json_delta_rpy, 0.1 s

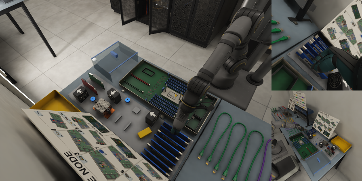R 542 -37 34, 3 0 -100, 100 0 3, 1, tips 13 33 104, 18 46 105, 3 46 105. Base. Camera 824 6 684, -42 -40 -81, -63 77 -5

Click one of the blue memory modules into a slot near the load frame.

{"arm": {"position": {"x": -0.8, "y": -0.6, "z": 12.2}, "grip": 0.00}}
